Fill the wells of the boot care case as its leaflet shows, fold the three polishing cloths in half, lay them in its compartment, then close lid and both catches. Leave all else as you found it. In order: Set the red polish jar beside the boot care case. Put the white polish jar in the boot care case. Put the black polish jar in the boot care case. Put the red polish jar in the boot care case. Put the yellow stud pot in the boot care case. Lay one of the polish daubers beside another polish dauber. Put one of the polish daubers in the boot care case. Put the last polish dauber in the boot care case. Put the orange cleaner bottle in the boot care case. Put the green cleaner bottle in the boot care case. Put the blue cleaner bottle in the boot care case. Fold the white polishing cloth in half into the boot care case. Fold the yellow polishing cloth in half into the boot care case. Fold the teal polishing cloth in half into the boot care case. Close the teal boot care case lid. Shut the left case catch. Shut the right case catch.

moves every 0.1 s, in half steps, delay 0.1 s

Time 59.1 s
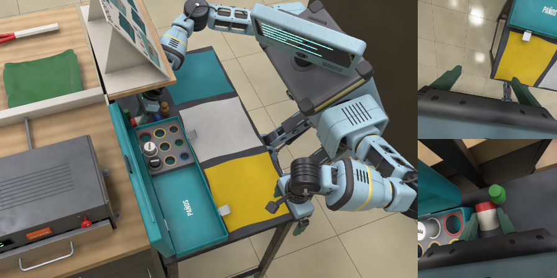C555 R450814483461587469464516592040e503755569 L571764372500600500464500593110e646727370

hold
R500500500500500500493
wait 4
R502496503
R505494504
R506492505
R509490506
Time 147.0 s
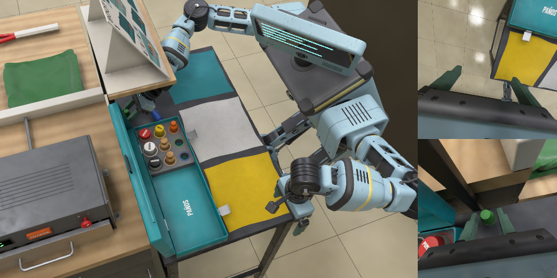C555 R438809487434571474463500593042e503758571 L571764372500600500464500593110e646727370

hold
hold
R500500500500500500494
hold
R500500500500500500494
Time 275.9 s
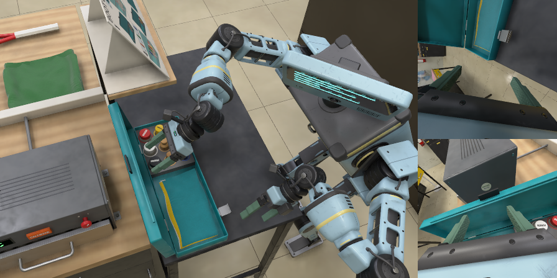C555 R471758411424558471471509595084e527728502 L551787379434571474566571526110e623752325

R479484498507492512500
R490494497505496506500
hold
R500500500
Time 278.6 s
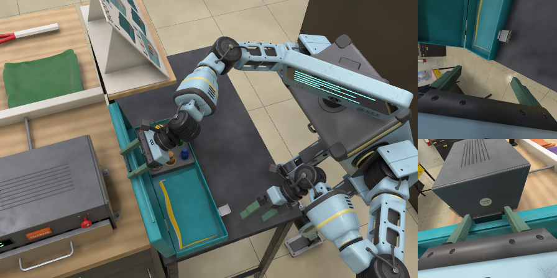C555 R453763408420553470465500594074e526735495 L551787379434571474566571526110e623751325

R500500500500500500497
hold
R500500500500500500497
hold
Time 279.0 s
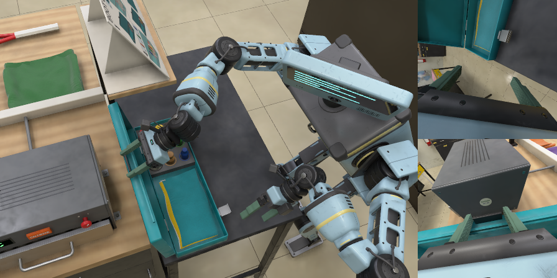C555 R453763408420553470465500594068e526735495 L551787379434571474566571526110e623751325

R500500500500500500497
hold
R500500500500500500497
hold
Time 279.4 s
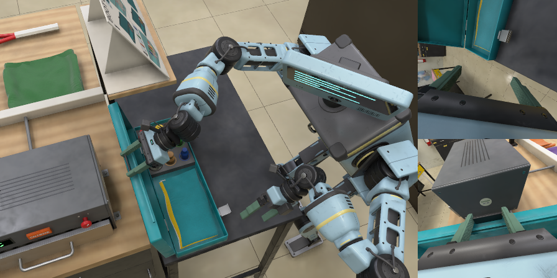C555 R453763408420553470465500594062e526735495 L551787379434571474566571526110e623751325

R500500500500500500497
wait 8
R507498502
R512494506
R522492509
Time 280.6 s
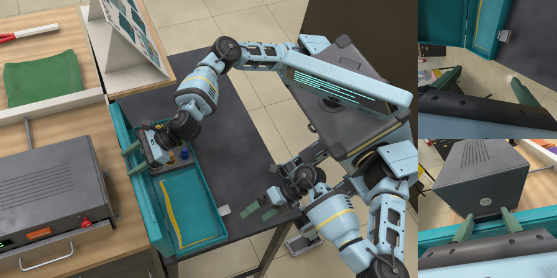C555 R454762408420553470465500594060e526735496 L551788379434571474566571526110e623751325

R530490513498498501500
R534490515500498503508
R534490515
R534492515e504478519
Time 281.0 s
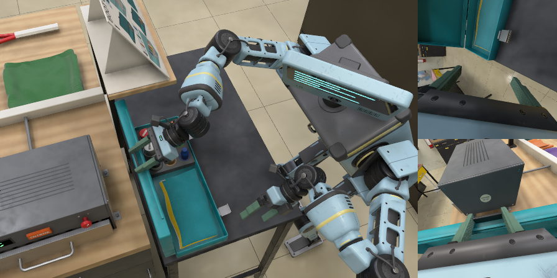C555 R460761411420551470465500594060e525732500 L551788379434571474566571526110e623751325

R535494516
R533494518501498502500
R532496516
R532498516501500502500
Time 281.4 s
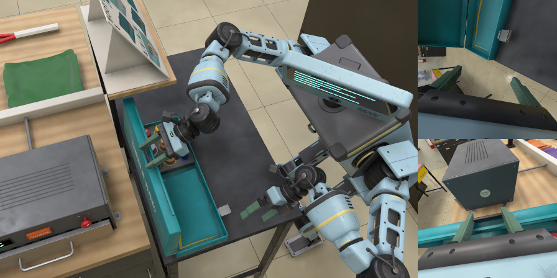C555 R467760413420551469464500593060e526729505 L551788379434571474566571526110e623752325

R533500518
R533500518501500502500
R532502519
R532504519501500502500
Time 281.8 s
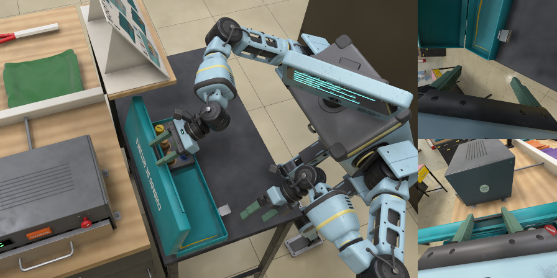C555 R475760416419550469465500593060e526727509 L551788378434571474566571526110e623752325

R532504519
R532506519501500502500
R530506520e504490515
R530508520e505488514
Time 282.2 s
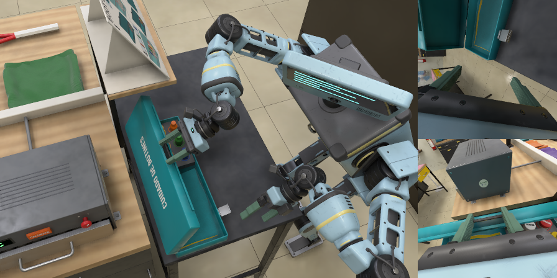C555 R482762419419549469464500593060e526726512 L551788378434571474566571526110e623752325

R527508520501500502500
R516504515
hold
hold
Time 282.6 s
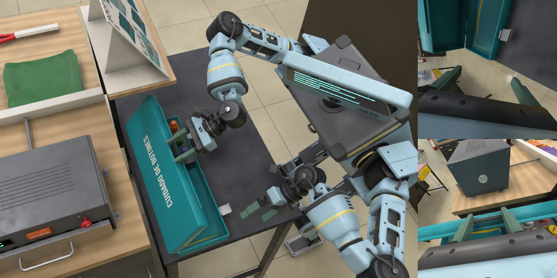C555 R487764421419549468464500593060e527725514 L551788378434571474566571526110e623752325

R498496507
R499498506
R505500506501502502500
R512502506500502503500
R520508507498502504500
R527512512499502506500
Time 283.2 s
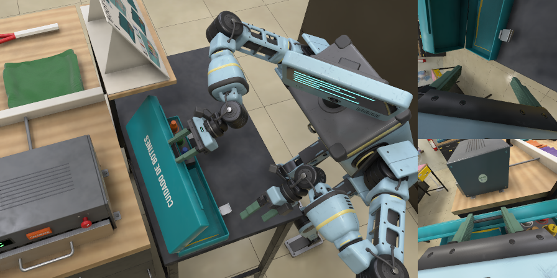C555 R488764421418548468464500593060e527725514 L551788379434571474566571526110e623752325

R530516513499500506500
R530518513499500506500
R531520512501500504500
R528520511502500506500
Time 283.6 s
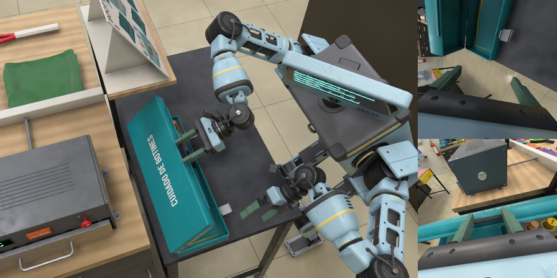C555 R494768424416544468465501594060e526726515 L551788379434571474566571526110e623752325

R528522511500500507500
R528524511499500506500
R527524510501500504500
R524526509501500504500
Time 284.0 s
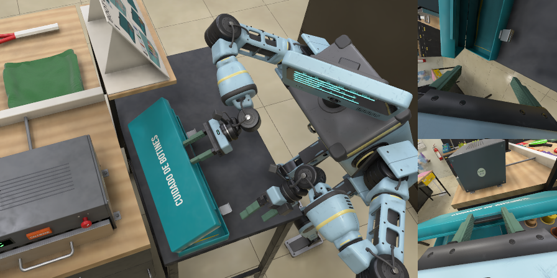C555 R499773426414539467465501594060e525728514 L551788379434571474566571526110e623752325

R524526509499500506500
R523528508499500506500e500504483
R523528508501500504500e500506480
R522530506501500504500
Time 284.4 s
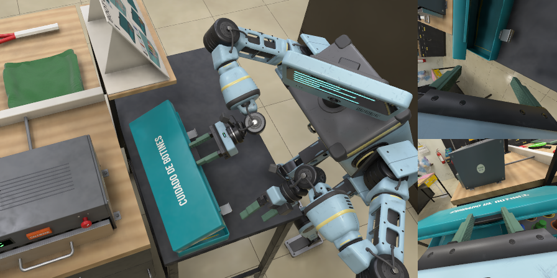C555 R504779428413535466464501593060e525730511 L551788379434571474566571526110e623752325

R520532507501500504500
R519532506499500506500
R519532506500500507500
R516532505499500506500
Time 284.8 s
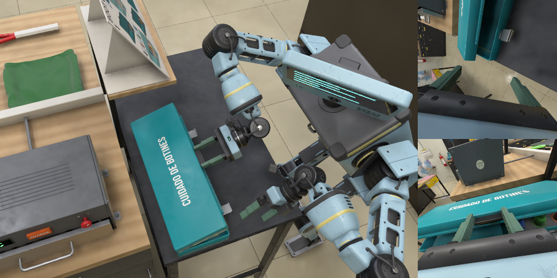C555 R508786429412532466464501593060e523734508 L551788379434571474566571526110e623751325

R515534504498502504500
R515534504499502506500
R512528503
R510524503500500503500
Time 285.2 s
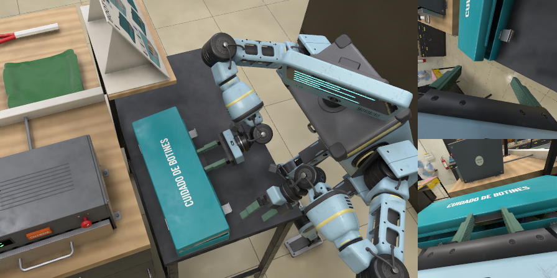C555 R510793430410527466464500593060e523739503 L551788379434571474566571526110e623751325

R508518501500500503500
R507516500
R506508501500502500500
hold
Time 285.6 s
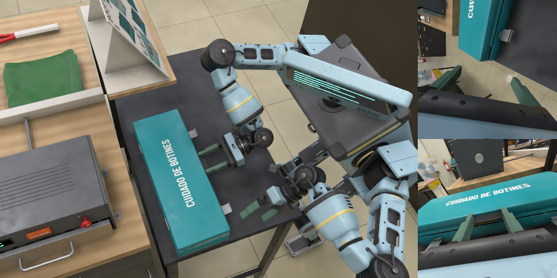C555 R511797431410525465464500593060e522742501 L551788379434571474566571526110e623751325

R504500499
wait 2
R504504499
R504508499
R503508500
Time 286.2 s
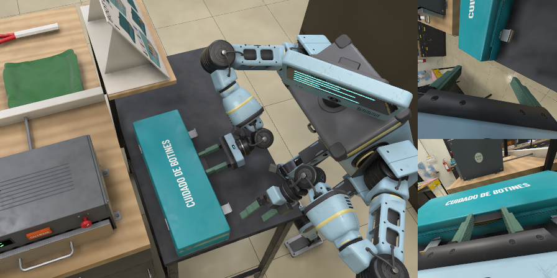C555 R511798431410525465464500593060e522743501 L551788379434571474566571526110e623751325

R502506499
R502504499
hold
R502502499500500500500
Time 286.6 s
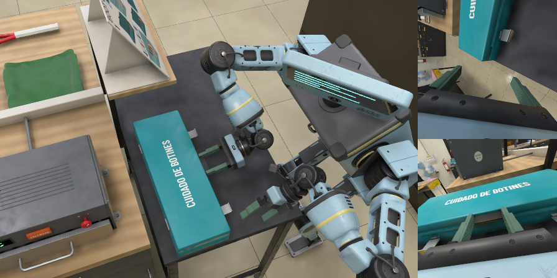C555 R511799431409524466464500593060e522744500 L551788379434571474566571526110e623751325

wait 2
R502502499500500500492 L500502503
L496504505
R502504499 L489510516500500503500
L479516526499500506500
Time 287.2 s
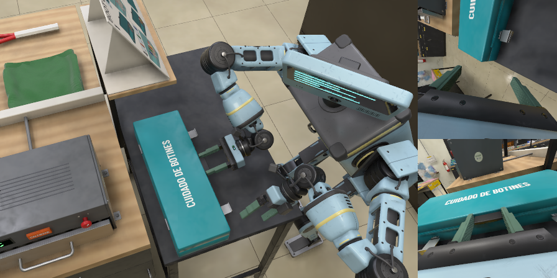C555 R511799431409524465464500593060e522744500 L551788379434571474566571526110e622752325

L471522534498500507500
L465526536498502507500
L463526538496502505500e442510529
Re502496496 L465526536496500505500e444508529
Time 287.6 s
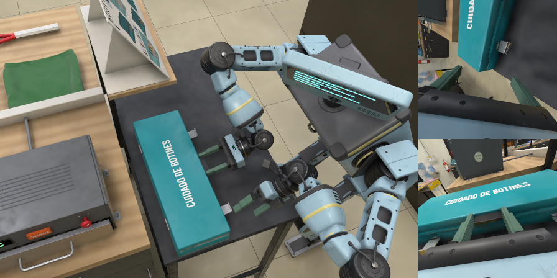C555 R511799431409524465464500593060e522744500 L545792386431567473563574524110e612754329

L468524531499500506500e455512526
L471522524499500506500e464514522
L473522518499500506500
L475520516498502504500
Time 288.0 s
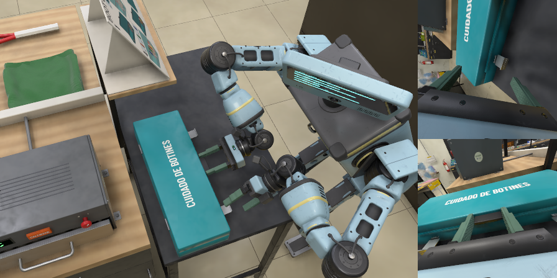C555 R511799431409524465464500593060e522743500 L538798393429564472560576523110e602757335

L478518514498502504500
L481516512498500504500
L489510506
L495504504
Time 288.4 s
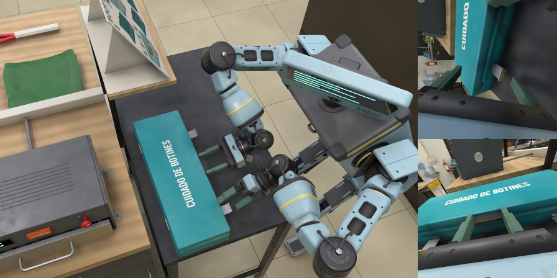C555 R511799431409524465464500593060e522743500 L533802396427562472558579522110e597759338

L498502501
hold
hold
hold
L492502496
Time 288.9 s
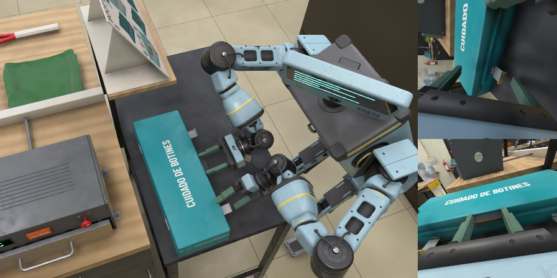C555 R511799431409524465464500593060e522743500 L532802396426561471557579522110e596760339

L484504492
L480506490
L480504490
L484500492
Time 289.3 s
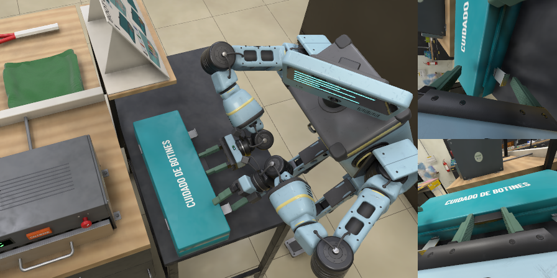C555 R511799431409524465464500593060e522743500 L529803395427562471558579522110e596761339

L489496496502500499500
L493494498504500495500
L496492498504500492500
L496490498503500490500
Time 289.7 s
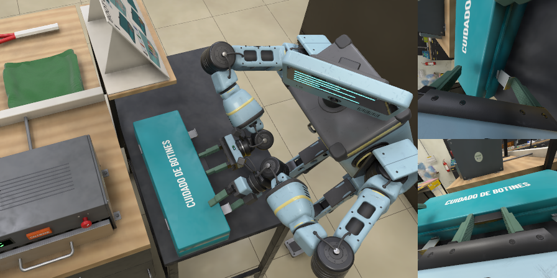C555 R511799431409524465464500593060e522743500 L527803394428563472559577523110e597760338

L496490498503500490500
L493492498503500490500
L493492498504500489500e502484499
L492492496504500489500e502484499
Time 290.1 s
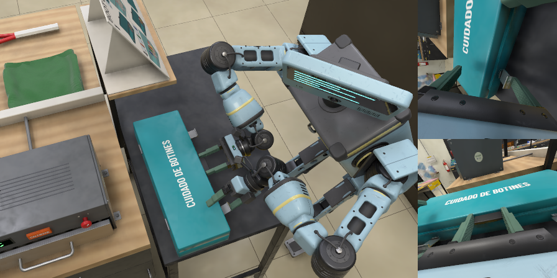C555 R511799431409524465464500593060e522743500 L526801393433570474565571525110e597757339

L492494496504500489500e502486499
L490496497504500489500e498492501
L488496497504500492500
L489498496504500492500
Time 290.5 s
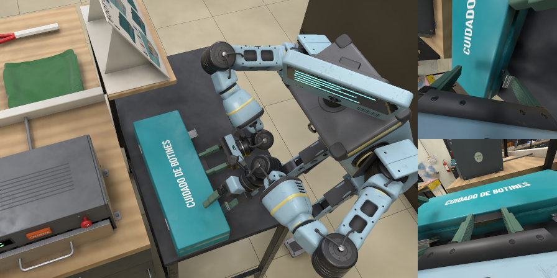C555 R511799431409524465464500593060e522743500 L524799393439576476571565527110e596755339

L489496496504500489500
L491498494504500489500
L489498496503500490500
L488498494503500490500
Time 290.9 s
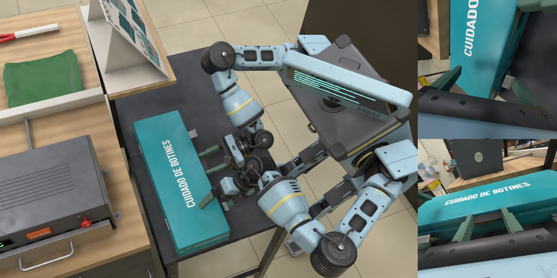C555 R511799431409524465464500593060e522743500 L522799392445581479575559529110e595754340

L489498496504502489500
L489500496504500489500
L488500494504500492500
L491498494502500496500
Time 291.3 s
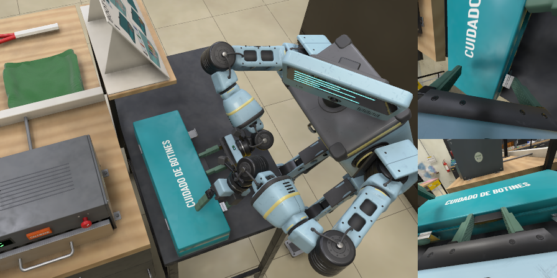C555 R512799431409524465464500593060e522743500 L520799391451585481580552530110e594754341

R502506499500500497500 L492496496
hold
hold
L493494498
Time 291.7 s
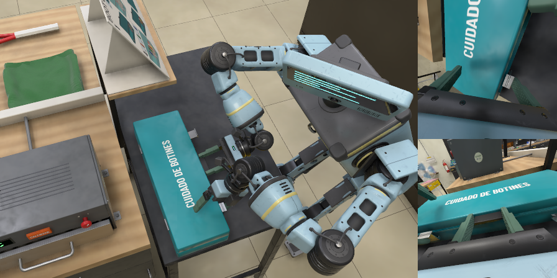C555 R511799430409524466465500594060e522743499 L519799391454587482581549531110e594754341

L492496496
L489496496
hold
L489494496
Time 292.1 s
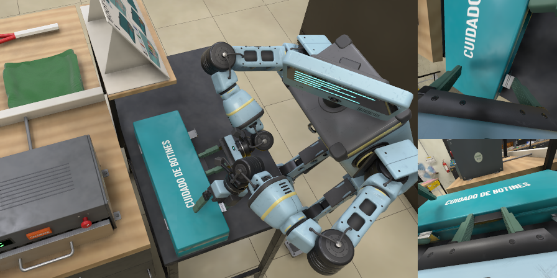C555 R511799430409524466465500594060e522743499 L519799390454587482581549531110e594754341

L489494496
hold
hold
R507504502500498497518 L494494499
R507502502 L498496501
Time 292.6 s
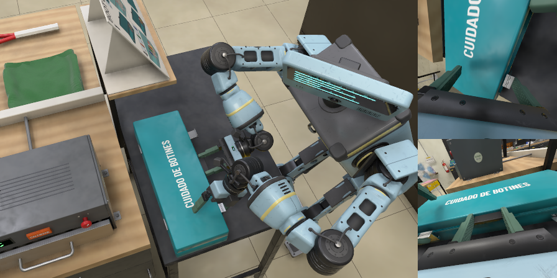C555 R511799430409524466465500594060e522743499 L518799390454587482581549531110e594754341

hold
R498498501 L501498502
hold
R500496500500500497500
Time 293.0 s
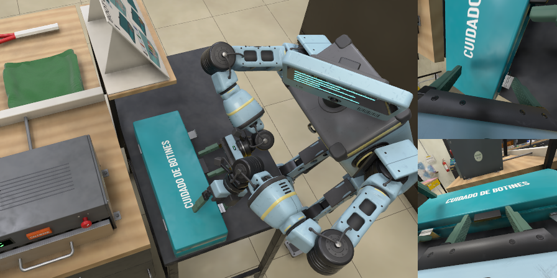C555 R512799431409525466465500594078e522743500 L518799390453586482581550531110e594754341

R503490500501500494500
R507484502502500489500
R508478504501502484500
R508476504500502483496
